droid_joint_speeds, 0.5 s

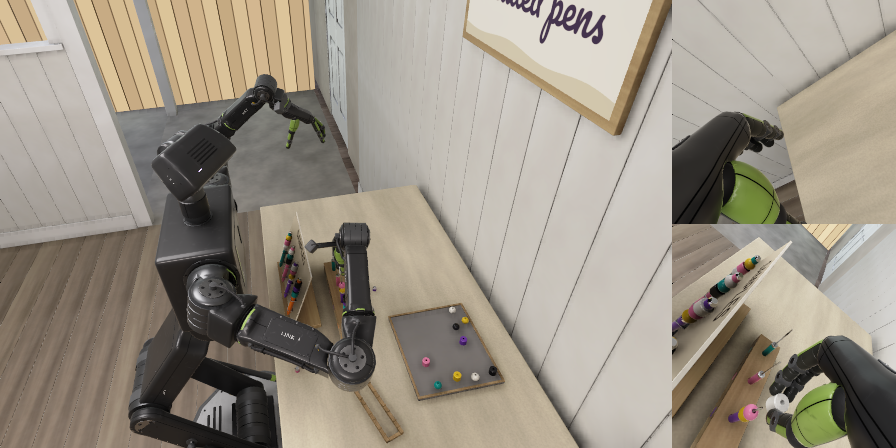R joints 75 35 -64 117 -87 74 170, 362 -13 179, 0 0 -100, 1 100 0, 12, tips 15 33 124, 23 59 125, 6 60 126, -10 43 55, -22 42 51. L joints 89 93 -44 116 -88 98 -151, 339 432 347, 0 0 -100, -99 -10 0, 96, tips 15 12 123, 21 -106 124, 4 -106 125, -13 -107 122, -28 -104 102. Torso joints 417. Base. Camera 205 -893 1035, 13 78 -62, 98 -20 -5

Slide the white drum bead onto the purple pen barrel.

[-0.03, 0.01, -0.02, 0.03, -0.03, -0.02, 0.01, 1.00, 0.000, 0.000, 0.000, 0.000, 0.000, 0.000, 0.000, 0.000, 0.000, 0.000, 0.000, 0.000, 0.000, 0.000, 0.000, 0.00, 0.00, 0.00, 0.00, 0.00, 0.00, 0.00, 0.00, 0.000, 0.000, 0.000, 0.000, 0.000, 0.000, 0.000, 0.000, 0.000, 0.000, 0.000, 0.000, 0.000, 0.000, 0.000, 0.000, 0.000, 0.000, 0.000]
